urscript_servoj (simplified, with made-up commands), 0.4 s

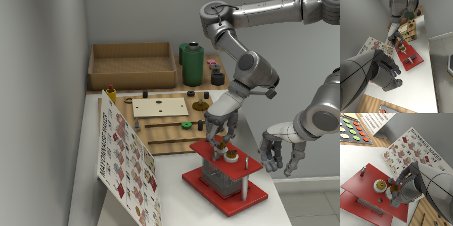R joints 61 57 -77 127 32 -79 89, 607 -159 151, 2 -1 -100, 100 1 2, 7, tips 17 34 122, 20 67 124, 7 48 68, -11 47 60. L joints 61 45 -39 99 94 -80 -29, 653 116 248, 0 0 -100, -6 100 0, 14, tips 16 -35 134, 25 -66 135, 6 -66 135, -11 -66 131. Torso joints 811. Base. Camera 1401 765 925, -49 -72 -49, -83 56 0
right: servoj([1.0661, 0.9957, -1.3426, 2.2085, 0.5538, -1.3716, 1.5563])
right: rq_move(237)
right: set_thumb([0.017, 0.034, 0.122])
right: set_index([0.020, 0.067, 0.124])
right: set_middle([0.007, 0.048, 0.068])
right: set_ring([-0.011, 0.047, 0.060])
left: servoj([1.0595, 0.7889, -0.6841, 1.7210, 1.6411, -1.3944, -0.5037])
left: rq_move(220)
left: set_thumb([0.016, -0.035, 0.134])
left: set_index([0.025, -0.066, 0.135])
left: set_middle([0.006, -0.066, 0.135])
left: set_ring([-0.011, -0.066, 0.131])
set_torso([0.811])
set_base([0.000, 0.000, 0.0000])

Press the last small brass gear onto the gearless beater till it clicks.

right: servoj([1.0659, 0.9973, -1.3414, 2.2060, 0.5549, -1.3688, 1.5546])
right: rq_move(255)
right: set_thumb([0.022, 0.052, 0.115])
right: set_index([0.022, 0.048, 0.113])
left: set_thumb([0.016, -0.036, 0.134])
set_base([0.000, 0.000, 0.0004])
